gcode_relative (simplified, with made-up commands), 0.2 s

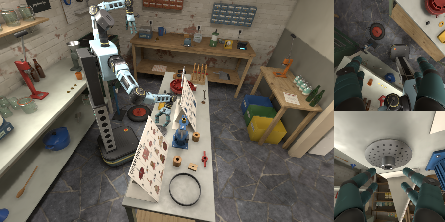R 250 -554 74, -58 -34 -74, 51 -86 0, 54, tips 19 -35 131, 19 36 131, -19 35 131, -19 -35 131. L 367 258 534, 0 0 -100, 0 -100 0, 112, tips 19 66 131, 19 -66 131, -19 -66 131, -19 66 131. Base. Camera -230 -1348 1022, 42 63 -66, 86 -51 6

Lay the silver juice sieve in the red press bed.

T1 G91 G1 X-12.7 Y-6.3 Z-16.3 A0.0 B0.0 C0.5 S54.3
